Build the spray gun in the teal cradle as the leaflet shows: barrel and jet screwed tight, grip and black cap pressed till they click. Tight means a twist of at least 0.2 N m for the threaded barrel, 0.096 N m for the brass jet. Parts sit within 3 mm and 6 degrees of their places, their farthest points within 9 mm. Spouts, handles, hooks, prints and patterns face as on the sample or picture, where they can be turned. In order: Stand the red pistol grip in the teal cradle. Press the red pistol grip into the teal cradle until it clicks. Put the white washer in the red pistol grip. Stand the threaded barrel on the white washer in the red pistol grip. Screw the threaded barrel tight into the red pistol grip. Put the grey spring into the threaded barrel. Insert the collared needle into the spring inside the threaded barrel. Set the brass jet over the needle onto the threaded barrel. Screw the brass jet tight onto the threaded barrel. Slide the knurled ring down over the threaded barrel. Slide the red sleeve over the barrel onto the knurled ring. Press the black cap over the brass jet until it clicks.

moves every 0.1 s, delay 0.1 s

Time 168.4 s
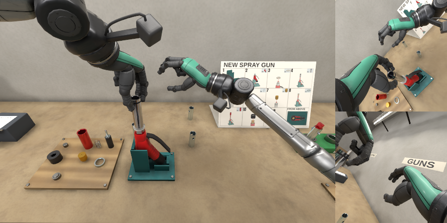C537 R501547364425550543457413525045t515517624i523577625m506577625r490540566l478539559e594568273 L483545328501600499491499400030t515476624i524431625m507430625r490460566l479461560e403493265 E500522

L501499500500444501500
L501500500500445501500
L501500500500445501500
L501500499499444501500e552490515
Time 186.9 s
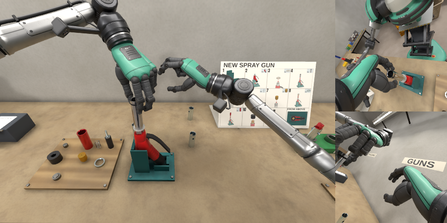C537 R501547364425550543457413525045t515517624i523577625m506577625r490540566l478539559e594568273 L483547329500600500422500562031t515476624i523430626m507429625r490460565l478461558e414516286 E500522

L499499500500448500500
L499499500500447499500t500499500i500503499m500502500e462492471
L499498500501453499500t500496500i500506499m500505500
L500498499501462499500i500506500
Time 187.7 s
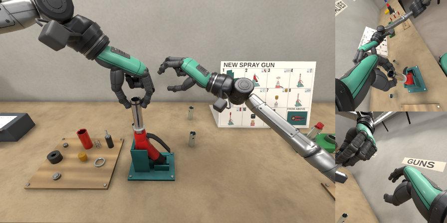C537 R501547364425550543457413525045t515517624i523577625m506577625r490540566l478539559e594568273 L483546329500600500402500480021t515471624i524432625m507437626r490460566l478461559e397512272 E500522

L501500499500537500500t500499500m500501499
L501501499500547500500t501491498i500504499m500504498r500500499l501500499
L501500499500552500500t501486496i499507499m499506497r500500497l501500497e537506529
L501500498500553500500t501490497i499505499m500505498
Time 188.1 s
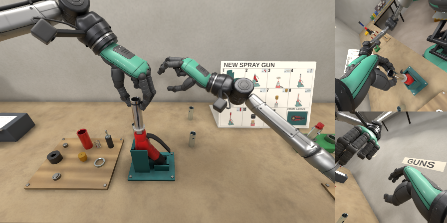C537 R501547364425550543456414525045t515517624i523577625m506577625r490540566l478539559e594568273 L483546329501600500408500540017t516468624i524433625m506440625r490460565l479461558e407516281 E500522

L501499497500547501500t499489496i499507498m500505498r500500497
L501499496500538501500t500488496i499509498r500500497l501500498
L499499496500524501500t499485495i499510498l501499498
Lt499482494i499510497m500502499r500500497l500500498
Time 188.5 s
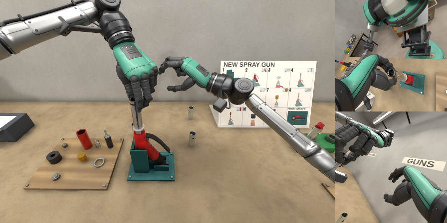C537 R501547364425550543457413525045t515517624i523577625m506577625r490540566l478539559e594568273 L484546329501600500442500581013t516468623i523434625m506445623r490460561l479460555e421517289 E500522

Lt501480493i499511497m500502499r500500497l500500498
Ll500500498
Lt501482494m500503499
Lt500493498i500505499m500501500l501500500
Lt500501500i500499500m500499500r500500501l500500501
Lt500501500
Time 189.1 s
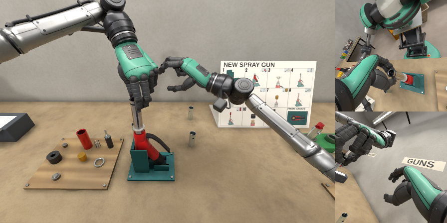C537 R501547364425550543457413525045t515517624i523577625m506577625r490540566l478539559e594568273 L484546329501600500443500582016t515469624i522432625m505445623r490460559l479460553e422517289 E500522

Lt500502500i500498500m500497500l500500501
L497499497i500498500m500496500
Lt501504500i500495500m500493501r500500501
Lt501508500i500494500m501485501r500500503l501501502
Lt501509500i501496500m501483502r500499503l500501504
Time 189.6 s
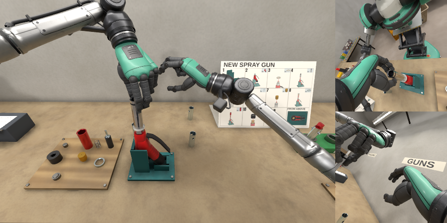C537 R501547364425550543457413525045t515517624i523577625m506577625r490540566l478539559e594568273 L483546329501600500444500583023t515472624i523429625m505439623r490460560l479460554e422517289 E500522

Lt500506500i501499500m501488501r500499503
L500500500500500500500t500502500i501501500m501497501r500499503l500500503
Lr500500502e500495499
Li500501500m500502500r500500502l500500502
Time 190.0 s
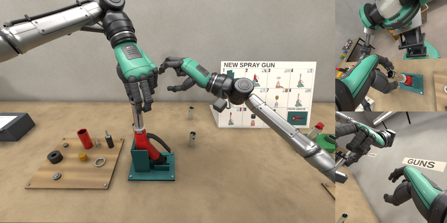C537 R501547364425550543457413525045t515517624i523577625m506577625r490540566l478539559e594568273 L483546328500600500444500583038t515479624i524427625m506426625r490459564l479461558e422516289 E500522

hold
hold
L500491500
L500483500
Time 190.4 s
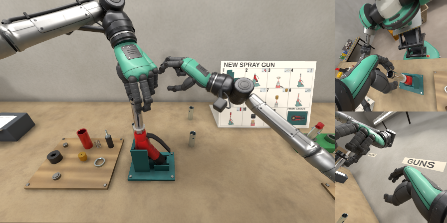C537 R501547364425550543457413525045t515517624i523577625m506577625r490540566l478539559e594568273 L483546328500600500444500583036t515479624i524428625m506427625r490459565l478461560e422515289 E500522

L500480499
L500483499
L500489500
hold
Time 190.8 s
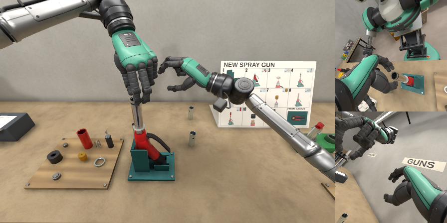C537 R501547364425550543457413525045t515517624i523577625m506577625r490540566l478539559e594568273 L483539328500600500444500583036t515479624i524428625m506427625r490459565l478461560e424513289 E500522

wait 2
Lt500501501i500498501m500501500
Lt500508502i499490502m499509496
Lt500519502i496478502m499524478
Lt500528499i495472498m499526462
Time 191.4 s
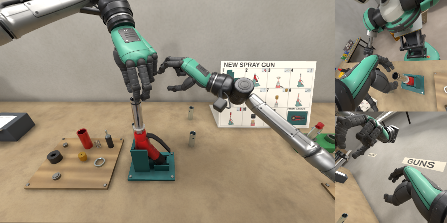C537 R501547364425550543457413525045t515517624i523577625m506577625r490540566l478539559e594568273 L483538328500600500444500583041t515483625i523421627m506432623r490459565l478461560e424513289 E500522

Lt500526497i494477496m500519458
Li495488496m500507475
Li498494498m501502487
Li498498499m501500495
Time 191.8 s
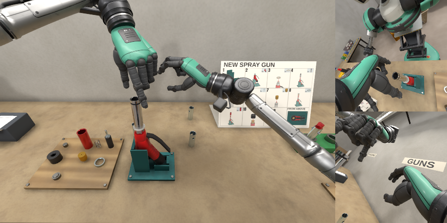C537 R501547364425550543457413525045t515517624i523577625m506577625r490540566l478539559e594568273 L483538328500600500444500583070t515511623i516395624m506457579r490459565l478461560e424513289 E500522

Lm501500496
hold
L498494500500498500500t500490501i500504501m500500499
L495486502501496500500t500484501i500509501
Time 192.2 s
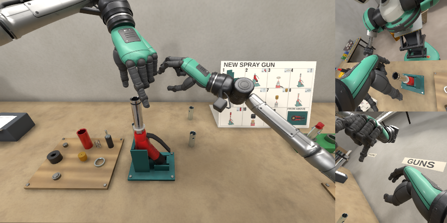C537 R501547364425550543457413525045t515517624i523577625m506577625r490540566l478539559e594568273 L483538328500600500443500582071t515512623i515396624m506457575r490459565l478461560e424513289 E500522

L485484506502488499500t500484501i500512501
L472491510503477497500t500487500e468498487
L464504513504468497500t500487500i500509499e453503478
L465516513504465497500t500486500i500510500e452508476
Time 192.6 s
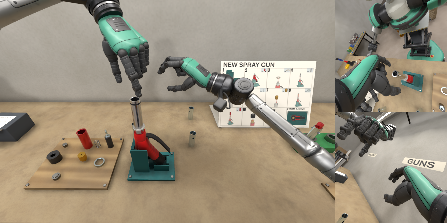C537 R501547364425550543457413525045t515517624i523577625m506577625r490540566l478539559e594568273 L475534332502600503426499567046t515494624i515409626m506457574r490459565l478461560e412512284 E500522

L471526511505465498500t500487500i500511500e453513472
L475531510506466499500t500491500i500512500e457514470
L476534509506466499500t500499500i500511500e461514468
L476534509506465499500t500499500i500505500
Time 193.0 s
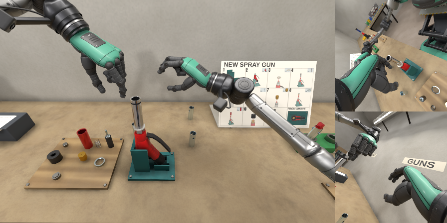C537 R501546364425550543457413525045t515517624i523577625m506577625r490540566l478539559e594568273 L464545337501599511403498523025t515479624i515423626m506457574r490459565l478461560e394517272 E500522

L477534508506465500500t500499500i500504500
L478533508506466501500i500504499
L478533509505466501500t501490498i501512498m500500498r500500498l501499498
L479532509505465502500t500499500i500502500m499500500r500501501l501500500e486505479
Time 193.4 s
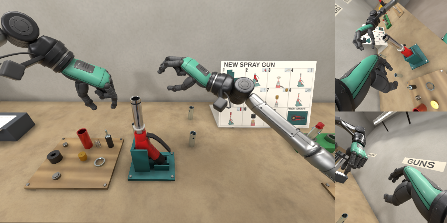C537 R502546364425550543457413525045t515517624i523577625m506577625r490540566l478539559e594568273 L454559341493598518404498473021t515479624i515429625m506457574r490459565l478461560e385522260 E500522

L479532509505465503500t501491498i501508498m500500499r500500499l501500499e491501485
L480531509505466504500t499504501i499494501m500500501r500500501l500500501
L480532510505465504500
L480531510505465504500
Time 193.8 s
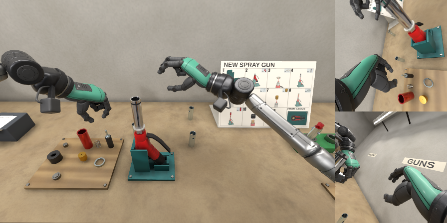C537 R501547364425550543457413525045t515517624i523577625m506577625r490540566l478539559e594568273 L445573345481597517428498430014t515474624i516433625m506457574r490460565l479461559e382523257 E500522

L481533510504467505500
L483536509503470505500
L487535507503477504500
L492529504502487502500
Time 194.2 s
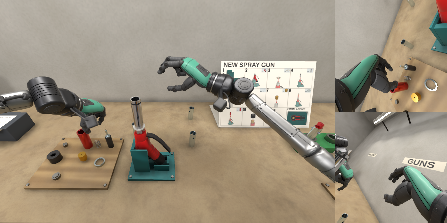C537 R501547364425550543457413525045t515517624i523577625m506577625r490540566l478539559e594568273 L437587349469595511466499406020t515478624i515429625m506457574r490459566l479461560e385526262 E500522

L497519501501495501500t500496500i500503500e503502505
L499508500t501489498i501510498m500500498r500500499l500500499
L500501500t500495499i500504499m500499500r499500500l500501500
Lt500501500i500499500m500500501r500500501l500501500
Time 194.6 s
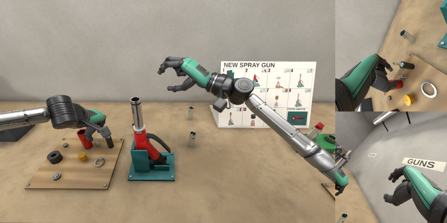C537 R502547364425550543457413525045t515517624i523577625m506577625r490540566l478539559e594568273 L436594350468594510473500404011t515472624i516434625m506457573r490459565l479461559e386527263 E500522

Ll500500501
Lt500504501
hold
hold
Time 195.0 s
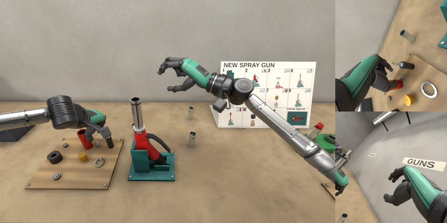C537 R501547364425550543457413525045t515517624i523577625m506577625r490540566l478539559e594568273 L436594350467594510473500404017t515475624i516431625m506457575r490459566l478461560e386527263 E500522

L500506498
L500513497
L500518497
L500517499
L500514500
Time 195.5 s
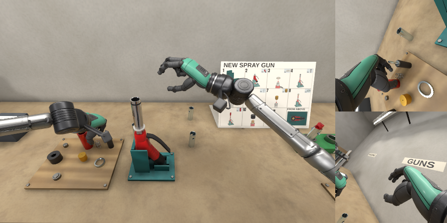C537 R501547364425550543457413525045t515517624i523577625m506577625r490540566l478539559e594568273 L436600349467594509473500404017t515476624i516431625m506457575r490459566l478461560e386530264 E500522

L500510500
L500506499
hold
hold
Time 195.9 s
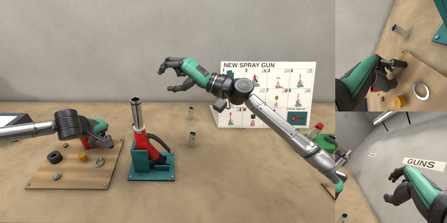C537 R502547364425550543457413525045t515517624i523577625m506577625r490540566l478539559e594568273 L436604349467594509473500404017t515476624i516431625m506457575r490459566l478461560e386531264 E500522

L500499500t500496500i499502500
Lt500494500i499504500
hold
Lt500495500i500505500
Lt500496500i501505500
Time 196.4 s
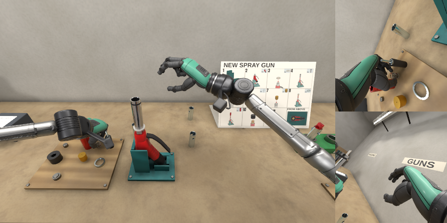C537 R502547364425550543457413525045t515517624i523577625m506577625r490540566l478539559e594568273 L436604349468594509473500404010t515470624i515434625m506457575r490459566l478461560e386531264 E500522

Lt500496500i501505500
Lt500496500i501505500
Lt500499499i500502499
Lt500495498i500505498m500500498r500500498l501500498
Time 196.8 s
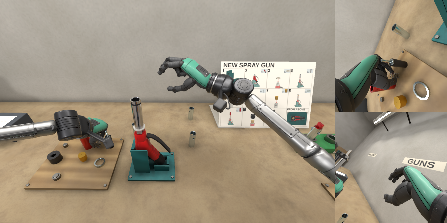C537 R501547364425550543457413525045t515517624i523577625m506577625r490540566l478539559e594568273 L436603349468594510473500404005t515467625i516438626m506457575r490459566l478461560e386531264 E500522

Lm500500497r500500497l501500497
Lt500494499
Li501505499m500500497r500500497l500500497
Lm500500497r500500497
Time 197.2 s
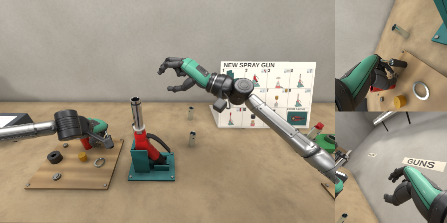C537 R501547364425550543457413525045t515517624i523577625m506577625r490540566l478539559e594568273 L436603349468594509473500404004t515467624i515439625m506457572r491460564l479461557e386531264 E500522

Lm500500497l500500498
Lm500500497r499500497l500499498
L500498500
L500492500m500500498r500499498
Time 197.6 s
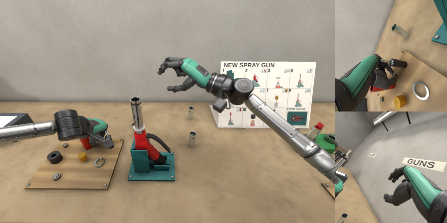C537 R501547364425550543457413525045t515517624i523577625m506577625r490540566l478539559e594568273 L436603349468594509473500404004t515467624i516438625m507456568r490460560l479460555e386531264 E500522

L500484500
L500472500
L501461499500499500500e497486494
L503451499500497500500e500481497
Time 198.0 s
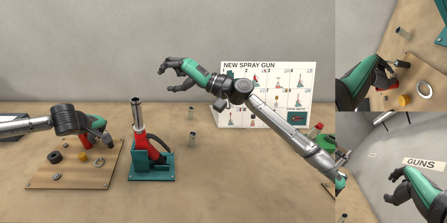C537 R502547364425550543457413525045t515517624i523577625m506577625r490540566l478539559e594568273 L436595349468594510473501404004t515467624i516438625m507456567r490459559l479460554e385527262 E500522

L506447498500495500500
L511449496499490500500
L516453494499484500500
L519461494500481500500
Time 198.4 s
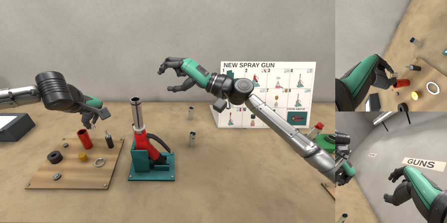C537 R501547364425550543457413525045t515517624i523577625m506577625r490540566l478539559e594568273 L439574347467594506483500401004t515467624i516438625m507456567r490459559l479460554e388520265 E500522

L521467493500480500500e522480521
L521471493500480500500e525479520
L521471493500480500500
L520473492499480500500
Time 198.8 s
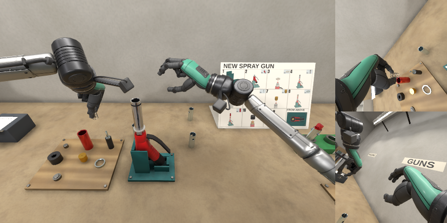C537 R501547364425550543457413525045t515517624i523577625m506577625r490540566l478539559e594568274 L447561344467594497512501401004t515467624i516438625m507456567r490459559l479460554e397512273 E500522

L521469493500480500500
L521470492499480501500
L522470491499480500500e533476512
L522469491500480500500e535469506
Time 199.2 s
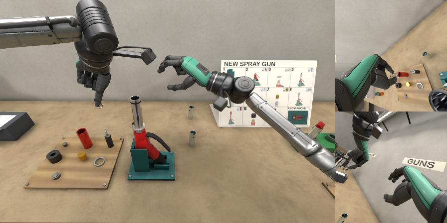C537 R501546364425550543456413525045t515517624i523577625m506577625r490540566l478539559e594568273 L457547340470594485543500410004t515467624i516438625m507456567r490459559l479460554e409504278 E500522

L522468491500481500500e536466501
L522468491500481500500e540467499
L523468491500480500500e541469496
L527470489500480500500e545472495
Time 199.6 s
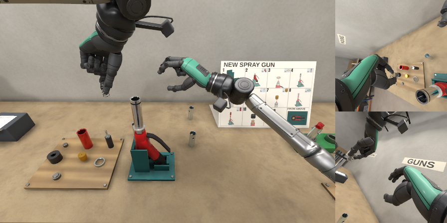C537 R501547364425550543457413525045t515517624i523577625m506577625r490540566l478539559e594568273 L465536336474594479564500423004t515467624i516438625m507456567r490459559l479460554e425491278 E500522

L531474488500481500500e547476493
L535487486500485500500e544482493
L534501486500489500500e538489495
L523512490500494500500e525494496
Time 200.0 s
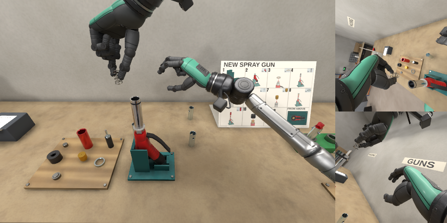C537 R501547364425550543457413525045t515517624i523577625m506577625r490540566l478539559e594568273 L478528331480594473581500441004t515467624i516438625m507456567r490459559l479460554e443483275 E500522

L511517495e511499500
L502512499500499500500
L500504500
hold
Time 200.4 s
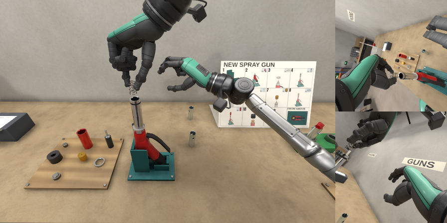C537 R502547364425550543456413525045t515517624i523577625m506577625r490540566l478539559e594568273 L482533329481594472583500445004t515467624i516438625m507456567r490459559l479460554e446483275 E500522

hold
L502502499t501495499
L503504498
hold
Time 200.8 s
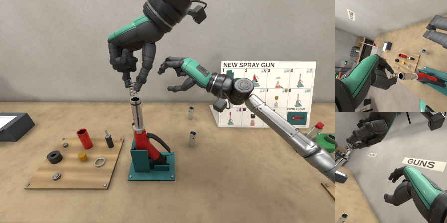C537 R501547364425550543457413525045t515517624i523577625m506577625r490540566l478539559e594568273 L483534328481594472583500445004t516467625i516438625m507456567r490459559l479460554e446483276 E500522

hold
L500503500
L500507500
L499509500
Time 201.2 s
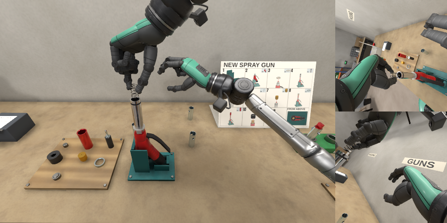C537 R501547364425550543457413525045t515517624i523577625m506577625r490540566l478539559e594568273 L483535328481594472583500445004t516467625i516438625m507456567r490459559l479460554e446483276 E500522

L499508500
L500505500
hold
hold
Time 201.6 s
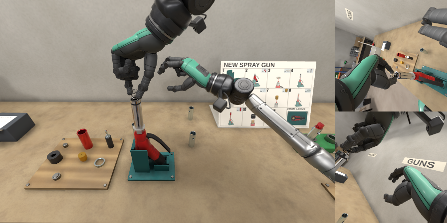C537 R501547364425550543457413525045t515517624i523577625m506577625r490540566l478539559e594568273 L483538328481594472583500445004t516467625i516438625m507456567r490459559l479460554e446484277 E500522

hold
L500503499
L500506499t500496499i500504499
L500505500t500499500i500501500
L500502500t500501500i500499500
